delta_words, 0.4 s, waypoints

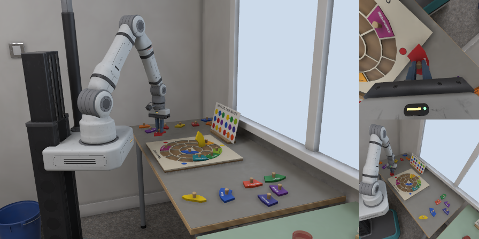R -120 503 1644, 0 100 0, -88 0 47, 13. Base. Camera 575, -1 26 97, 100 2 0

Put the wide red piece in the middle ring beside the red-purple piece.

R right 80 down 2 near 84 cw 21 close 13
